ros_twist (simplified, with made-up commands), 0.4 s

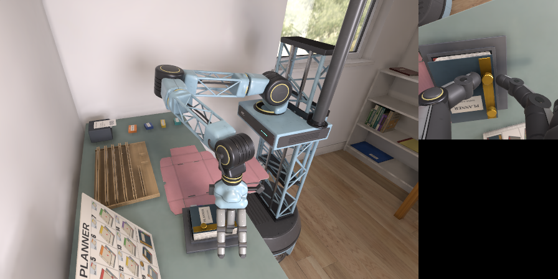R 483 444 83, 1 5 -100, 33 94 5, 24, tips 0 -25 176, 30 124 158, 0 23 179, -30 124 158. Base. Camera 728 865 717, -31 -78 -55, -94 35 3

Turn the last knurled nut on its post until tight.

twist: {linear: {x: 0.002, y: 0.000, z: 0.000}, angular: {x: 0.01, y: 0.00, z: 0.90}}
gripper: {position: 0.024}
thumb: {thumb_x: 0.000, thumb_y: 0.000, thumb_z: 0.000}
index: {index_x: 0.000, index_y: 0.002, index_z: -0.003}
middle: {middle_x: 0.000, middle_y: 0.000, middle_z: 0.000}
ring: {ring_x: 0.000, ring_y: 0.000, ring_z: 0.000}
cmd_vel: {linear: {x: 0.000, y: 0.000}, angular: {z: 0.000}}
